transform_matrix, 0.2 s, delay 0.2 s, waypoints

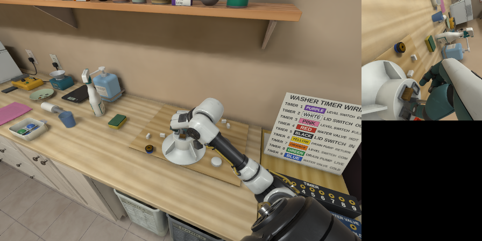R 470 -346 1052, 31 -35 -88, 75 66 0, 22, tips 15 20 124, 16 72 125, 6 43 74, -10 40 66, -21 39 59. Base. Head -35 40. Camera 62 -54 1537, 63 -44 -65, -57 -82 0
matrix: -0.585 0.747 0.315 0.470 0.658 0.664 -0.354 -0.346 -0.474 0.000 -0.881 1.052; gripper: 0.022; thumb: 0.015 0.020 0.124; index: 0.016 0.072 0.125; middle: 0.006 0.043 0.074; ring: -0.010 0.040 0.066; little: -0.021 0.039 0.059
base: 0.000 0.000 0.000
head: -0.611 0.697

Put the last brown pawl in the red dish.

matrix: -0.577 0.757 0.307 0.471 0.668 0.654 -0.355 -0.347 -0.469 0.000 -0.883 1.050; index: 0.015 0.073 0.126; middle: 0.007 0.044 0.074
head: -0.604 0.700
